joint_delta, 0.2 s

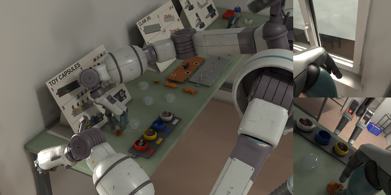R joints 95 16 -88 65 106 -102 -126, 698 -10 42, 0 1 -100, -100 5 0, 7, tips 21 38 153, 24 78 155, 9 54 93. L joints 32 43 -1 114 31 -74 65, 716 401 137, 30 -39 -87, -79 -62 0, 40, tips 22 -17 153, 22 -99 155, 8 -54 92. Torso joints 481. Camera -48 1286 1113, 36 -77 -53, -91 -42 -1

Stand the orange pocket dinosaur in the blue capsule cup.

R497500499500497503498500t500500500i500500500m500500500 L499500500499500500500499t500500500i500500500m500500499
